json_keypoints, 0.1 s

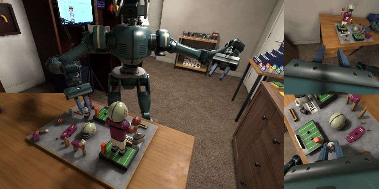R 511 -256 870, 47 33 -82, 58 -81 0, 21. L 534 347 1062, 51 -67 -54, -79 -61 -1, 40. Base. Camera 1091 -107 1306, -84 17 -51, 15 99 7
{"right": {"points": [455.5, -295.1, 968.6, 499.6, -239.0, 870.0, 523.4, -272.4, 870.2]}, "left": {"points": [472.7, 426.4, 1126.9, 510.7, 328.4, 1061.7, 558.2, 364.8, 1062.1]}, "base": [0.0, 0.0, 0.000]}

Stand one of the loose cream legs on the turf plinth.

{"right": {"points": [452.8, -290.1, 1005.6, 506.8, -247.0, 907.0, 517.2, -264.5, 907.1]}, "left": {"points": [472.6, 426.5, 1126.9, 510.6, 328.5, 1061.7, 558.1, 364.9, 1062.2]}}
